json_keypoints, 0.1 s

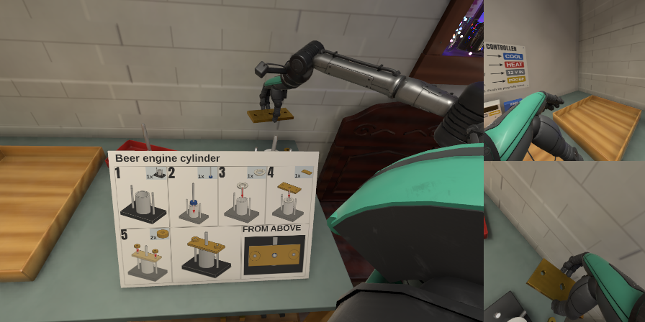R 517 -559 208, 1 -2 -100, 93 -37 2, 52, tips 15 12 124, 24 79 125, 6 79 126, -10 43 56, -22 41 51. L 485 248 204, 61 -41 -67, -78 -48 -41, 96, tips 15 12 123, 21 -106 124, 4 -106 125, -13 -107 122, -28 -104 102. Base. Head -41 37. Camera 107 -58 556, 54 -53 -66, -65 -75 6
{"right": {"points": [515.9, -556.5, 327.7, 483.9, -545.1, 207.1, 550.9, -572.0, 208.4], "thumb": [14.7, 12.2, 124.4], "index": [23.7, 79.3, 125.5], "middle": [6.1, 79.4, 125.6], "ring": [-10.1, 43.1, 55.7], "little": [-21.6, 41.4, 51.2]}, "left": {"points": [411.7, 298.1, 284.7, 440.3, 220.7, 180.0, 530.3, 276.1, 227.8], "thumb": [15.0, 12.0, 123.1], "index": [21.1, -105.6, 124.2], "middle": [4.0, -106.2, 125.3], "ring": [-12.6, -106.9, 121.5], "little": [-28.1, -104.4, 102.2]}, "base": [0.0, 0.0, 0.000], "head": [-0.717, 0.644]}

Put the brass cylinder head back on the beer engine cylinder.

{"right": {"points": [479.5, -530.0, 339.6, 455.9, -517.4, 219.1, 505.3, -547.1, 220.1], "thumb": [16.8, 42.2, 118.2], "index": [22.5, 64.4, 122.8], "middle": [5.6, 64.5, 121.9], "ring": [-10.4, 42.6, 55.6], "little": [-21.2, 41.3, 51.3]}, "left": {"points": [411.3, 298.7, 284.6, 439.9, 221.3, 180.0, 529.9, 276.8, 227.8]}, "base": [0.0, 0.1, 0.000]}
